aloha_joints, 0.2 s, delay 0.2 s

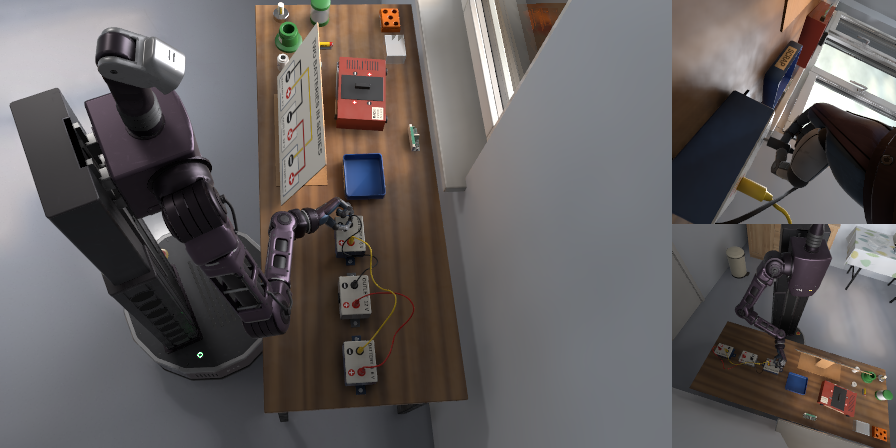R joints 10 37 -66 102 123 60 -155, 438 -149 76, 72 -60 -34, 65 76 2, 1, tips 14 28 89, 16 45 92, 6 37 53, -8 36 47, -19 35 43. Torso joints 726. Base. Camera 57 -622 1503, 22 31 -92, 90 -43 7
[0.174, 0.641, -1.155, 1.779, 2.139, 1.055, -2.711, 0.02, 0.014, 0.028, 0.089, 0.016, 0.045, 0.092, 0.006, 0.037, 0.053, -0.008, 0.036, 0.047, -0.019, 0.035, 0.043, 0.726, 0.000, 0.000, 0.000]

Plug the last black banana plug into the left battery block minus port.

[0.173, 0.641, -1.156, 1.773, 2.138, 1.052, -2.705, 0.01, 0.019, 0.053, 0.070, 0.022, 0.022, 0.070, 0.006, 0.037, 0.053, -0.008, 0.035, 0.047, -0.018, 0.035, 0.043, 0.726, 0.000, 0.000, 0.000]
